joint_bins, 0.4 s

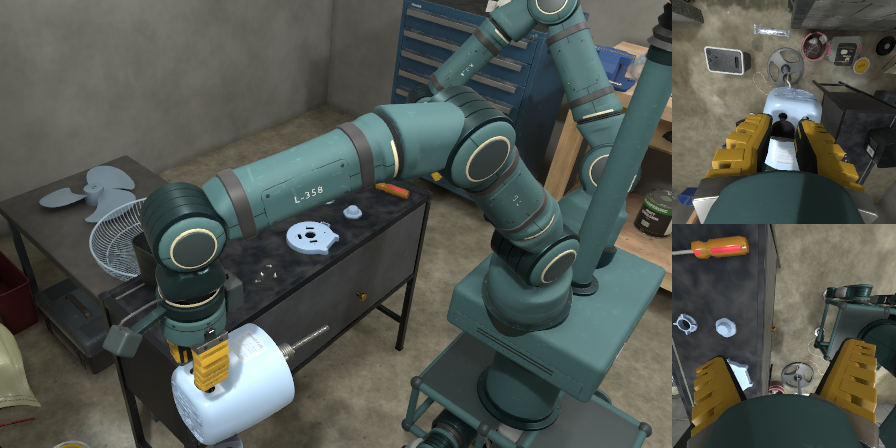R joints -10 34 2 118 139 -40 121, 480 -109 884, 1 -7 -100, -97 -26 0, 87. L joints 70 18 0 65 -7 78 -166, 229 743 1086, 0 1 -100, 99 -12 0, 24. Torso joints 53. Camera -158 988 1614, 51 -63 -59, -75 -66 6

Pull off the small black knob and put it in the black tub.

128 128 128 128 128 128 128 255 128 128 128 124 128 132 128 20 128
